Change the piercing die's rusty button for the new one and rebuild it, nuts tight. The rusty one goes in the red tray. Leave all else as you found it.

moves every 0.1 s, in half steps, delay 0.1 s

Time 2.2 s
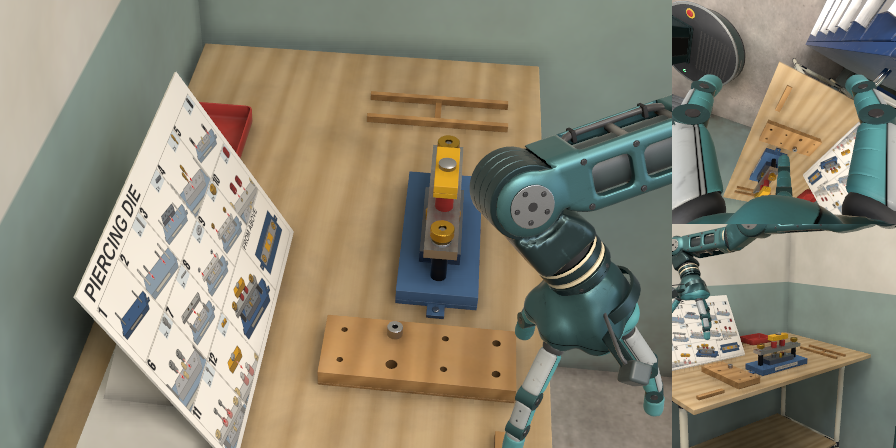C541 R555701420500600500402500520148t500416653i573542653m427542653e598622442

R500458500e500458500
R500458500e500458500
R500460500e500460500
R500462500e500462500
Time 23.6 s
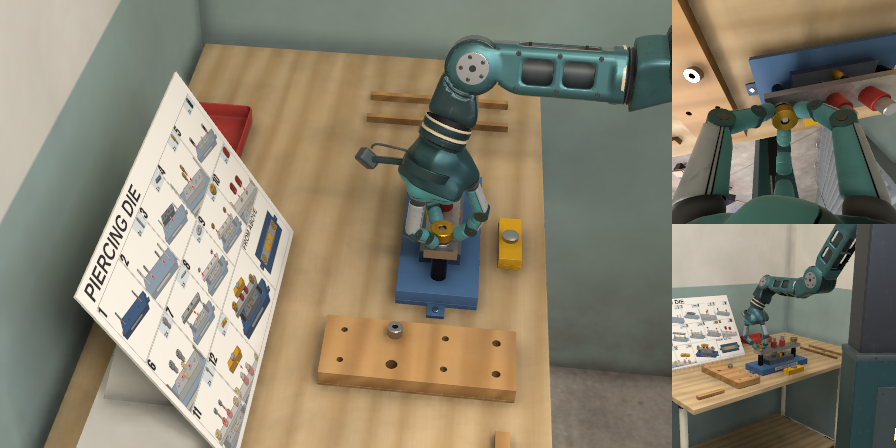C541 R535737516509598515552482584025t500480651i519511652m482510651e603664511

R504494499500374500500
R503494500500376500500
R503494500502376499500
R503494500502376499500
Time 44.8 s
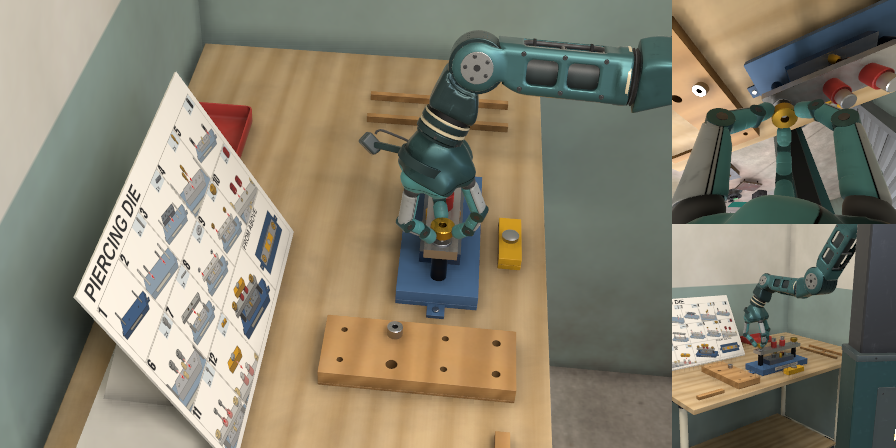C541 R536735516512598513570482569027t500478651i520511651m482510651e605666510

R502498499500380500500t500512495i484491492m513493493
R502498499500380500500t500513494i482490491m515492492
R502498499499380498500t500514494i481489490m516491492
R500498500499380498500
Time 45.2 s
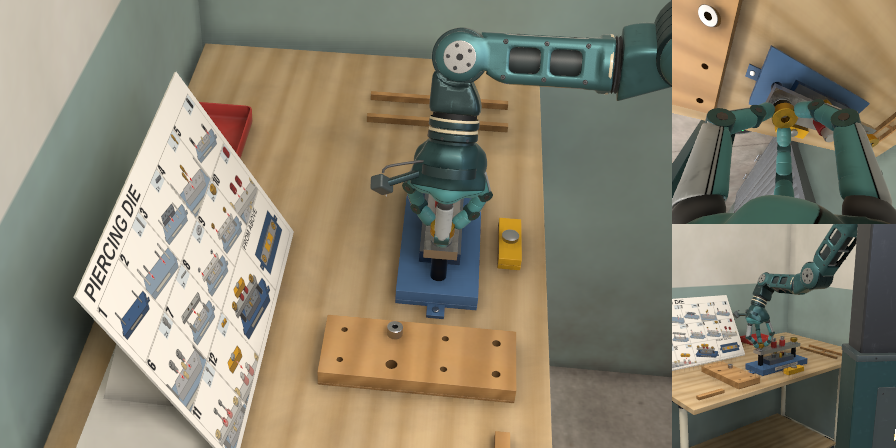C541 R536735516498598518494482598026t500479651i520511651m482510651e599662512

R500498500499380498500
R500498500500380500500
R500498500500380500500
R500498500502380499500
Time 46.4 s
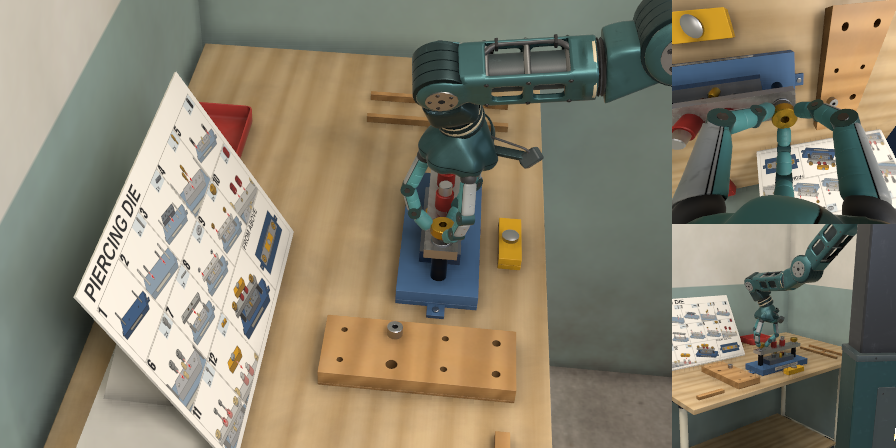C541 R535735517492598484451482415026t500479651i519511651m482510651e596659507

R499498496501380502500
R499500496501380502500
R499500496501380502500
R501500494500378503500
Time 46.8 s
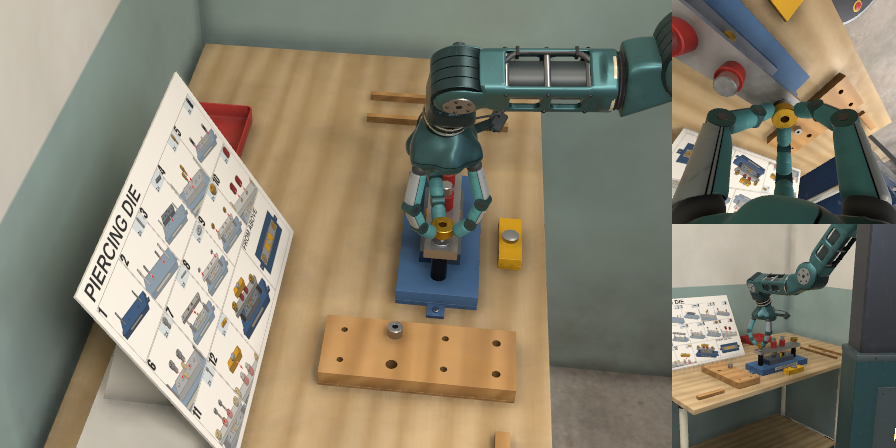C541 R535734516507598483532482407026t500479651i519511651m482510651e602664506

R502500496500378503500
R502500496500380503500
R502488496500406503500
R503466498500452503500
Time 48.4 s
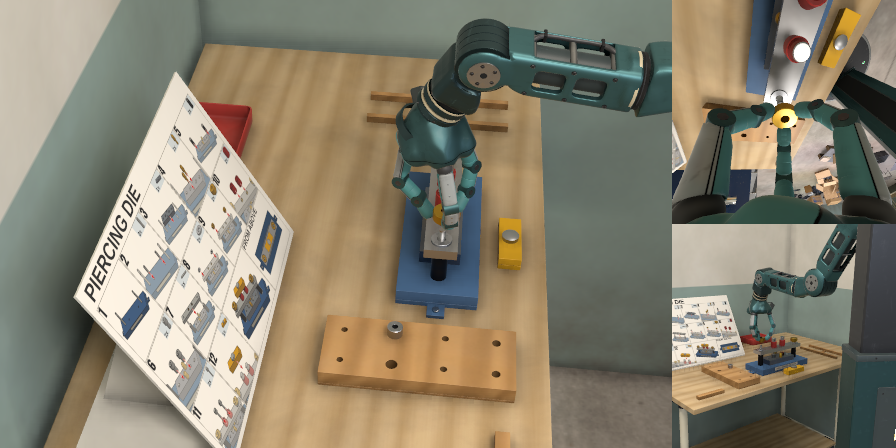C541 R535729516516599494592483464026t500479651i520511652m482510651e608668507

R512494499505534511500
R525488497509570523500
R535490494509594526500
R537496493503602522500
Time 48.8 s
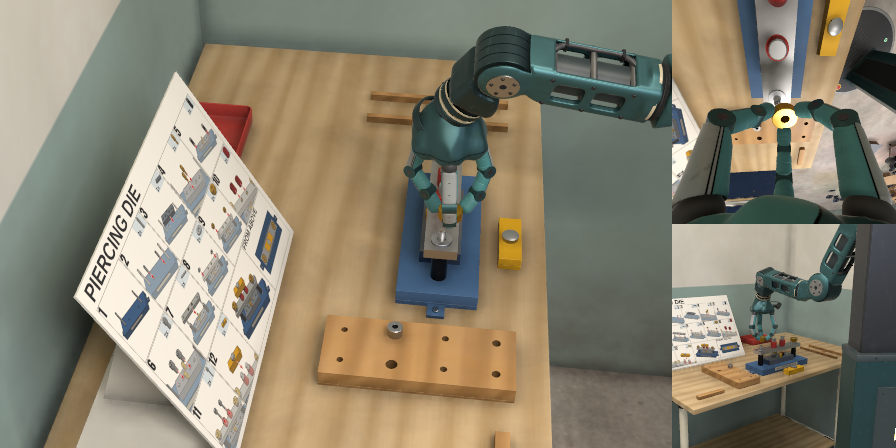C541 R539727516501600494571495430026t500479651i520511652m482510651e617673504

R535504494498606518500
R535508494494606516500
R537514496489606515500
R538518495485604513500
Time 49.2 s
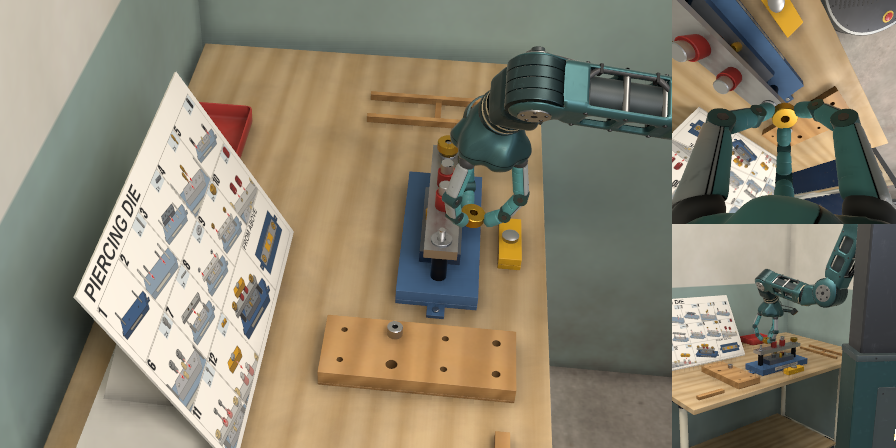C541 R547729514482598496494495400026t500479651i520511652m482510651e622675502

R540522494479604512500
R540528494477604512500
R539536497474602511500
R537548496471602508500
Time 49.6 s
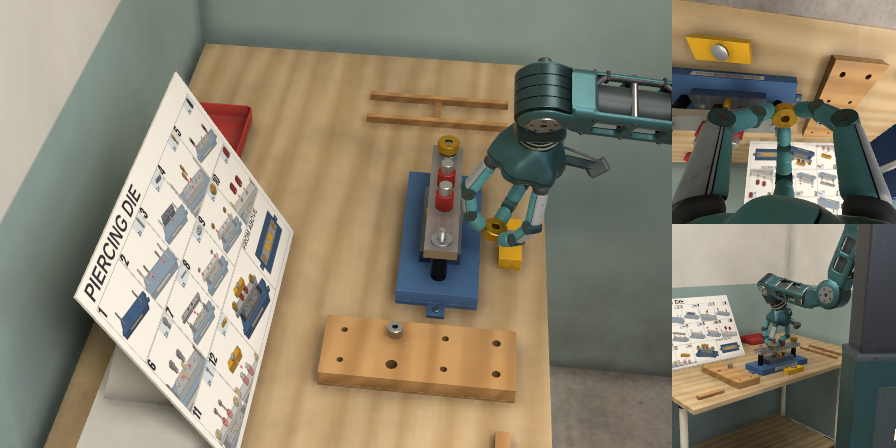C541 R554734513472596497437479425026t500479651i520511652m482510651e625676503

R535566497470600502500
R530580498471590494500
R520580498480560482500
R507570500490528475500
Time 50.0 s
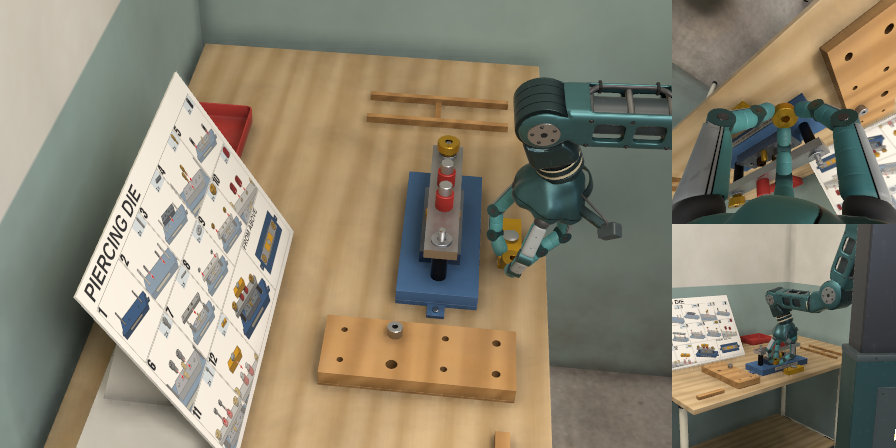C541 R560750512474596497406474479026t500479651i520511652m482510651e623675505

R500556500497508478500
R500544500500502486500t500509496i485491492m513494494
R502524499500498493500t500503499i495497498m504498498
Rt500499500i501500500m499500500
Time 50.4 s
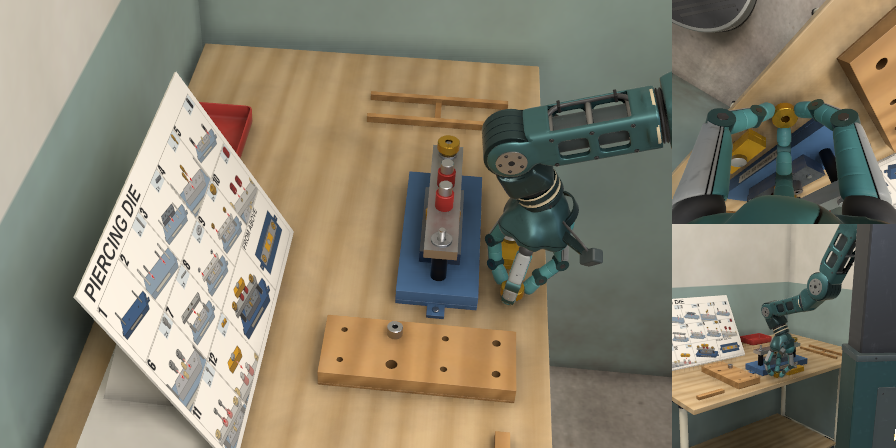C541 R561759512485599496403484483027t500479651i520512652m482511651e611670507

Rt500499500
Rt500498500i501501500m499501500
Rt500498500i501501500m499501500
Rt500495500i504502500m496502500
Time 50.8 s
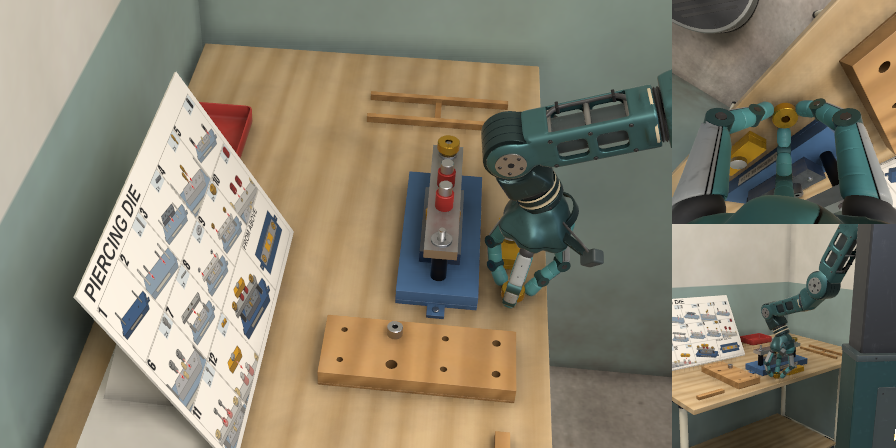C541 R561759512485599496403484483032t500476652i522513652m480512651e611670507

Rt500495500i504502500m495503500
Rt500495501m495503501
R500496500t500496501i502501500m496502501
R500472500499504506500i502501501m497502501
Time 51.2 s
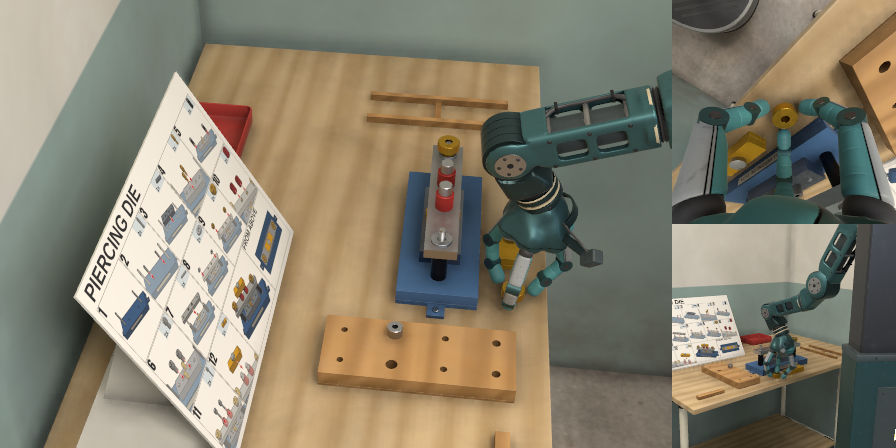C541 R561759512485599496403484483043t500470652i526515652m475515652e612670507

R501448502499512513500t500498500i502501500
R504440502496530525500
R503442505491552536500
R503440510479578532500
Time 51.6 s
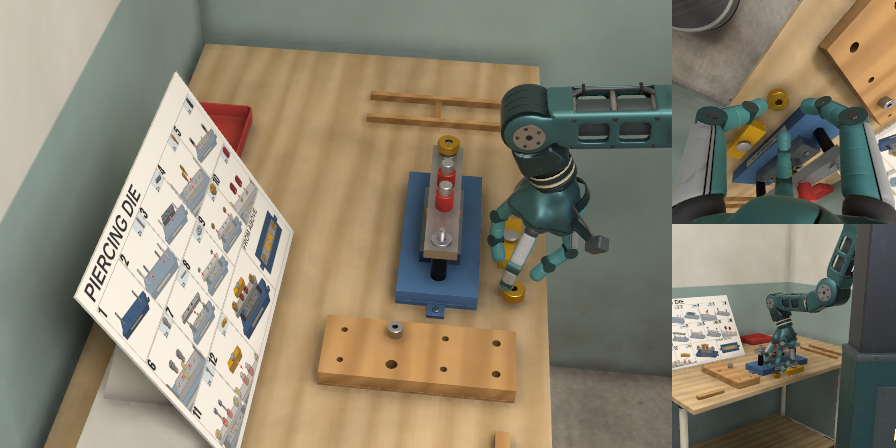C541 R560748513468595498405469503046t500468652i527516652m473516652e627676506

R497438517469594522500
R491444521463602507500
R489452523460604496500
R489458525460604492500
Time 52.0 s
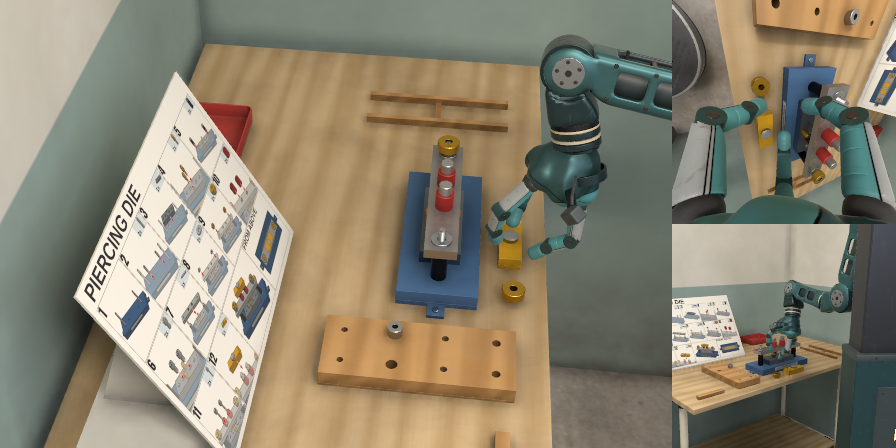C541 R559736517461592502435471570047t500468652i528516652m473516652e633678509

R488462528463606492500
R489464530464606491500
R489468530467606492500
R488472531470606492500
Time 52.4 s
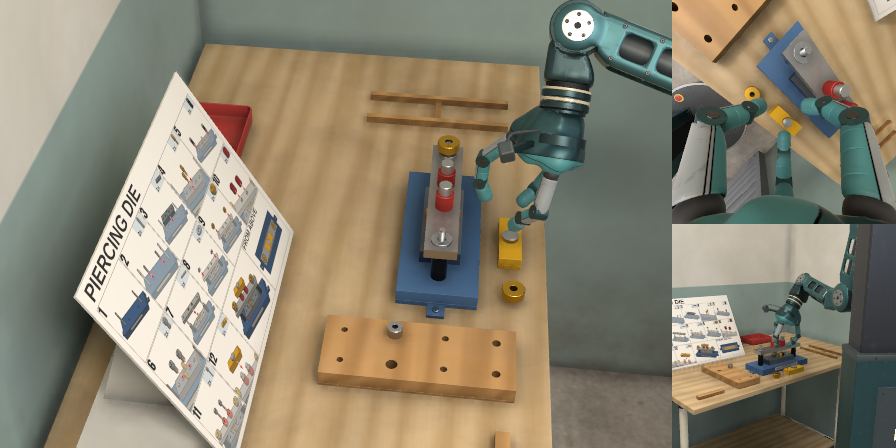C541 R557728523470595505502496600047t500468652i528516652m473516652e634678511

R486474532473608493500
R484474536475610493500
R483476539478610493500
R481478543483610493500
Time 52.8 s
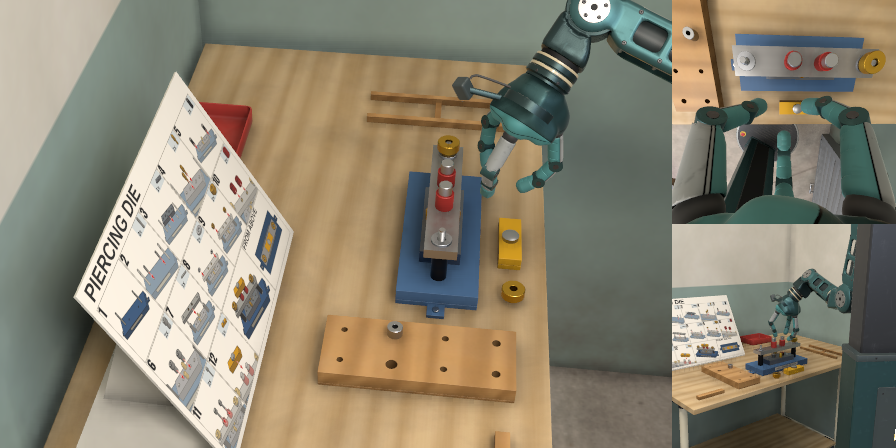C541 R554723530480598507572510569047t500468652i528516652m473516652e637678510

R480476548487608492500
R473476561490598490500
R464476577493582487500
R457482597495550479500
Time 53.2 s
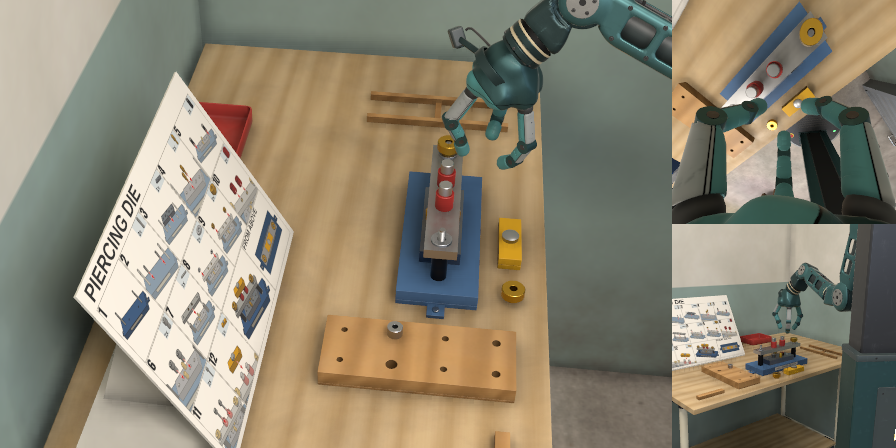C541 R548718545495600508600505500047t500468652i528516652m473516652e629676513

R455488609494520475500
R458498596491504470500
R470508571488500469500
R486506535490500480500
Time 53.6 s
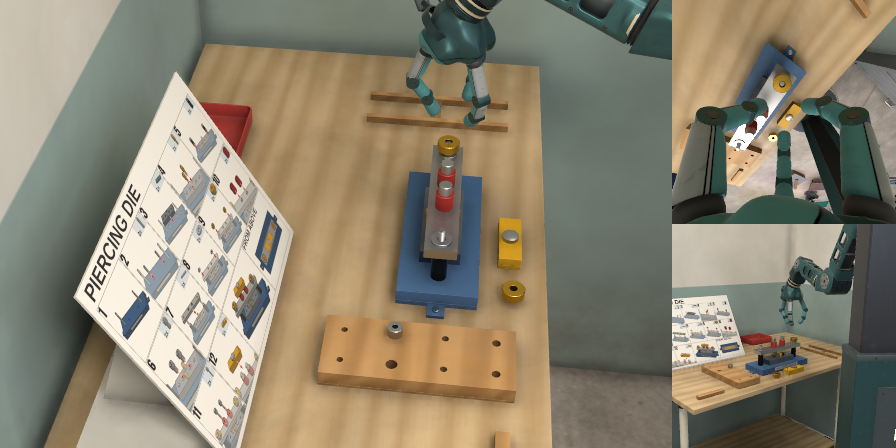C541 R540718563516599500599484496047t500468652i528516652m473516652e608664528

R498500511497500492500
hold
hold
hold
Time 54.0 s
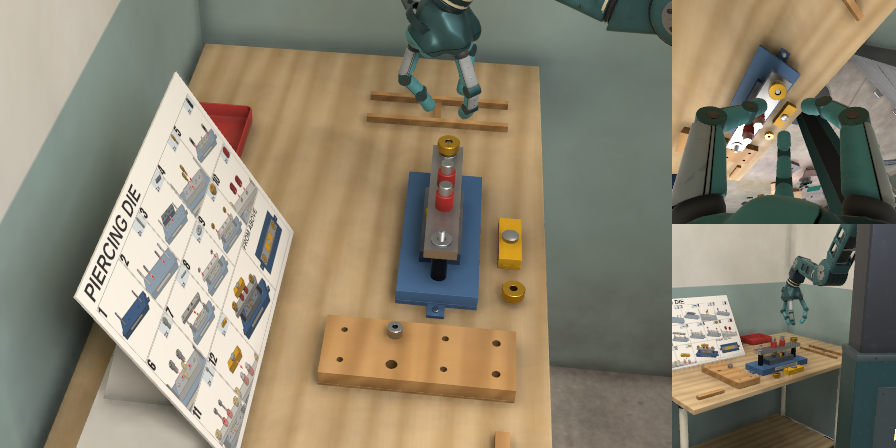C541 R541718563517598499598483497047t500468652i528516652m473516652e605661530

hold
R498504501
hold
hold
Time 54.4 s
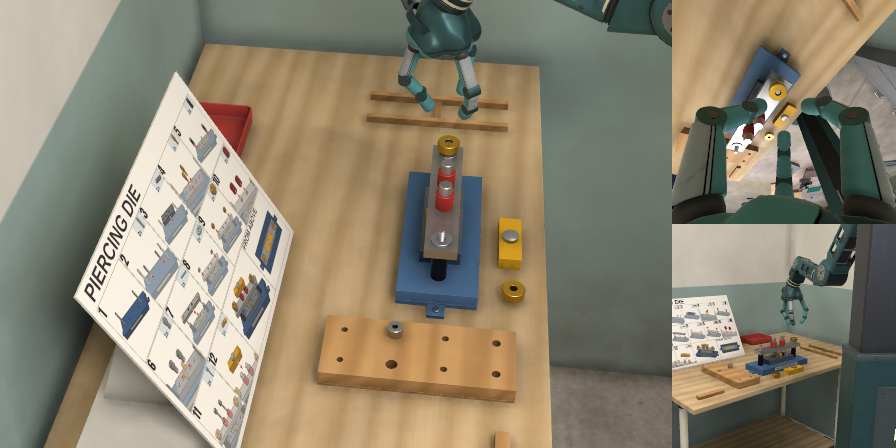C541 R541718563517598499598483497047t500468652i528516652m473516652e605661530

hold
R500504500
R500518500e500518500
R500534500e500536500
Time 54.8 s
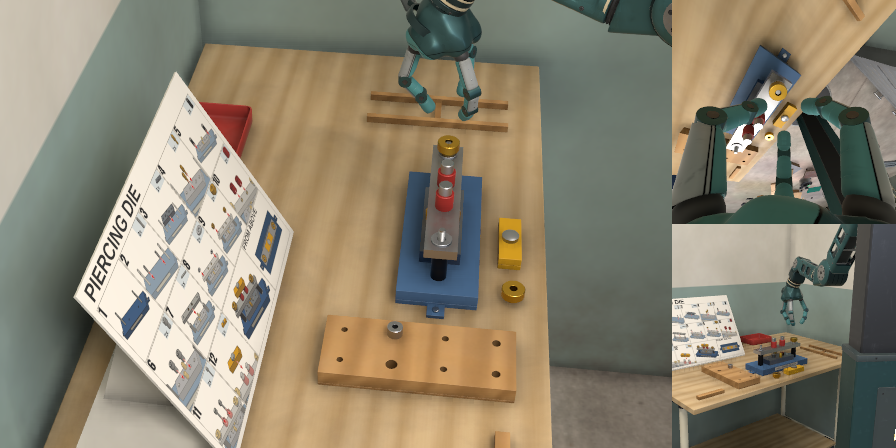C541 R541721563517599499598483497047t500468652i528516652m473516652e605662530

R500546500e500546500
R500544500e500544500
R500536500e500540500
R500520500e500526500
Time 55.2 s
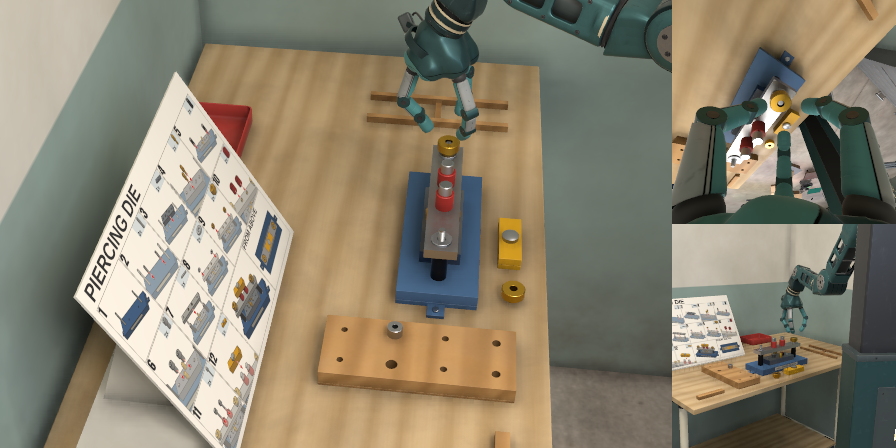C541 R541729563517598499598483497047t500468652i528516652m473516652e605671530

hold
hold
hold
hold
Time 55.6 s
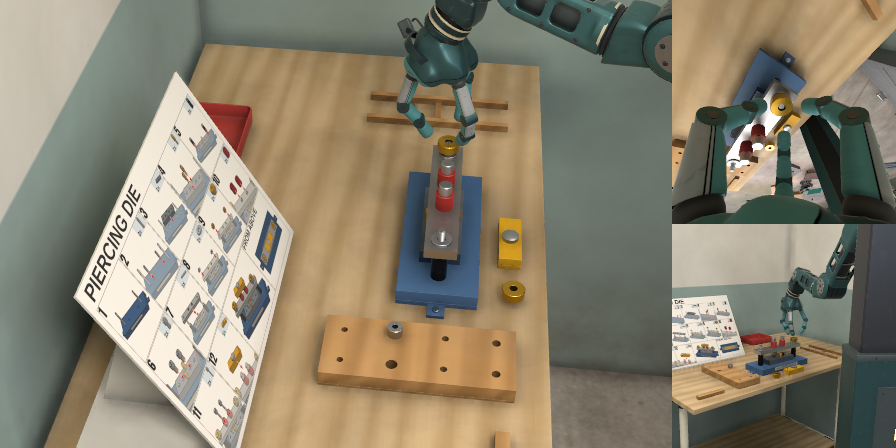C541 R541729563517599499598483497047t500468652i528516652m473516652e605672530

R502514499
R502528499
R502536499
R500534500
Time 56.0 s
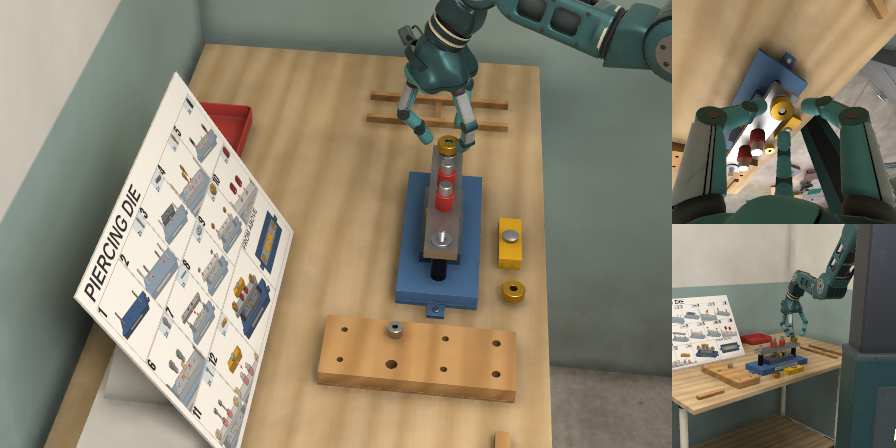C541 R541734563517598499598483497047t500468652i528516652m473516652e605673530

R500522500
hold
hold
Rt500503500i498499500m502499500
Rt500508500i493496500m507496500
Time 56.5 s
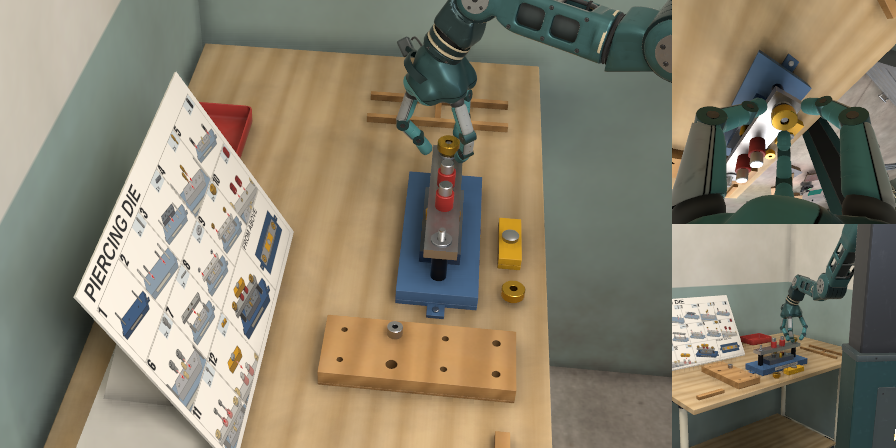C541 R541737563517599499598483497046t500469652i527516652m473516652e605673530

Rt500512500i490494500m510494500
Rt500507500i490494500m509495500
Rt500506498i493496497m508495497
Rt500514493i483490490m517490490
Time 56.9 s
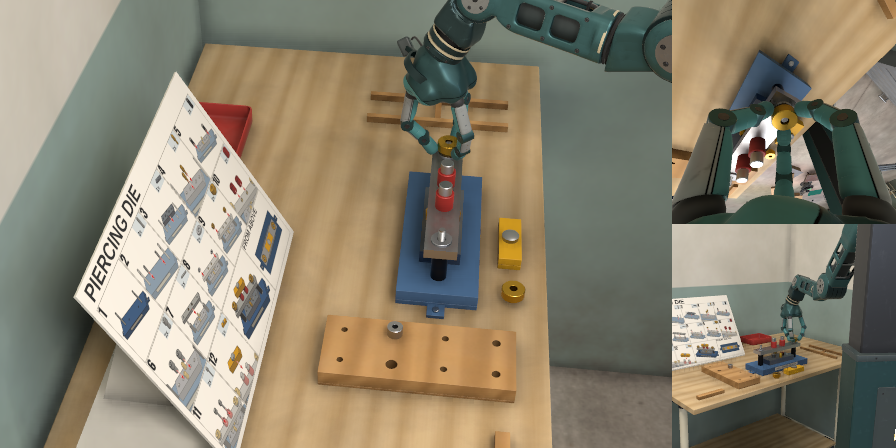C541 R541737563517599499598483497029t500477653i520511653m481511653e605673530

Rt500523487i473484481m527484481
Rt500524486i472484480m528484480
R500498500
hold
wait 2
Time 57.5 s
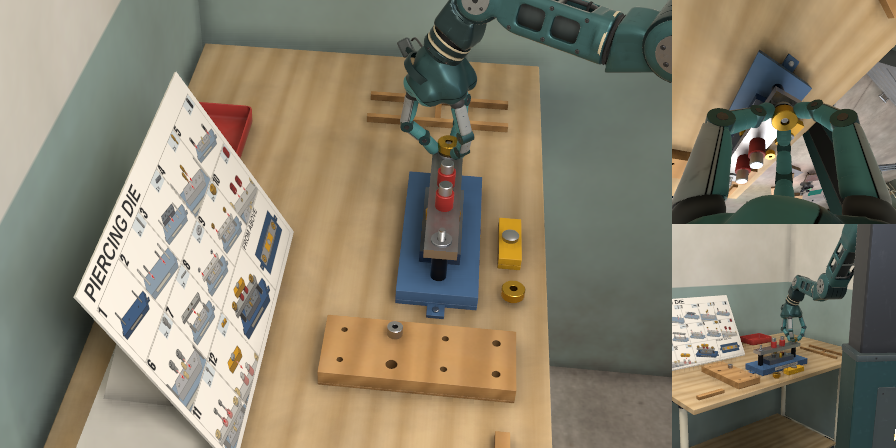C541 R541737563517599499598483497025t500479651i519511651m483510651e605673530

hold
R500494500
hold
R500494500
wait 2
R502494499500450500500
R503494498500400500500
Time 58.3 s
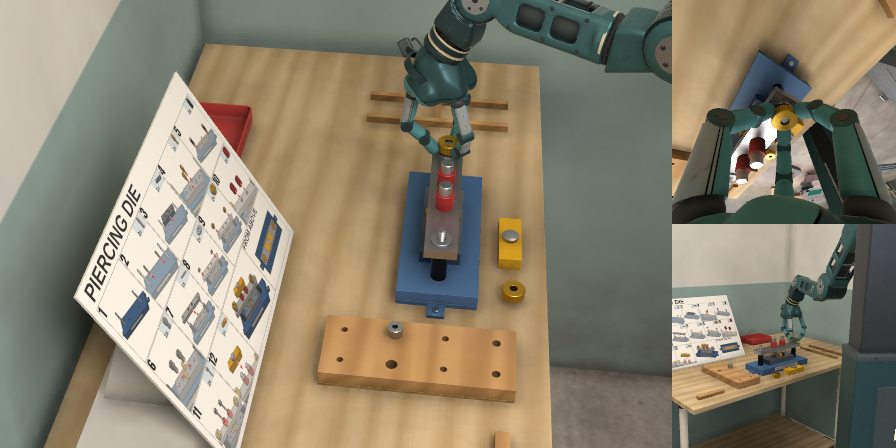C541 R541737563517598501598483508025t500479651i519511651m483510651e605672530

R503494498500378500500
R503494498500376500500t500523488i472483481
R503494498500374500500i472483481
R502494499500374500500i472483481
